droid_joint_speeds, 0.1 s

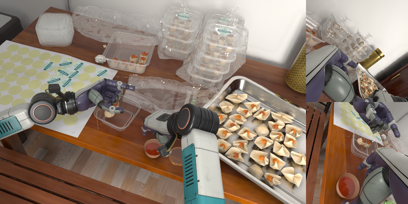R joints 37 56 -29 94 86 -70 -43, 526 -294 50, 0 0 -100, 51 86 0, 45, tips 15 4 122, 15 91 122, 6 36 87, -8 31 78, -18 32 70. L joints 36 9 -47 87 57 -13 61, 575 -185 139, 0 -100 0, -100 0 0, 44, tips 15 -4 122, 15 -90 122, 6 -36 87, -9 -31 78, -19 -33 70. Torso joints 328. Camera 85 -396 733, 64 17 -75, 33 -94 7

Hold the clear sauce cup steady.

[-0.08, -0.07, -0.03, -0.12, -0.04, 0.10, -0.12, 0.52, 0.000, 0.000, 0.000, 0.000, 0.000, 0.000, 0.000, 0.000, 0.000, 0.000, 0.000, 0.000, 0.000, 0.000, 0.000, 0.00, 0.00, 0.00, 0.00, 0.01, 0.00, 0.00, 0.52, 0.000, 0.000, 0.000, 0.000, 0.000, 0.000, 0.000, 0.000, 0.000, 0.000, 0.000, 0.000, 0.000, 0.000, 0.000, 0.000]
